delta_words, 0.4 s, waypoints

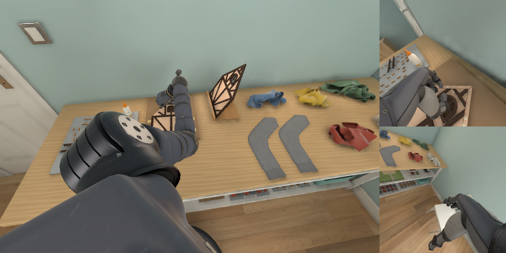R 505 245 -317, 0 100 0, 82 0 58, 96, tips 15 -12 123, 21 106 124, 4 106 125, -13 107 122, -28 104 102. L -139 612 681, 6 97 23, 100 -4 -9, 6, tips 18 -32 106, 18 -62 108, 7 -43 74, -10 -40 66, -21 -39 60. Base. Head 55 50. Camera 653, 0 77 64, 100 0 0

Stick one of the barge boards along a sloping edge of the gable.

R left 1 L left 89 up 8 near 76 tipaway 1 cw 20 tipleft 1 close 1t500499499i500501500m500500500r500500500l500500500 B500500500 E499500
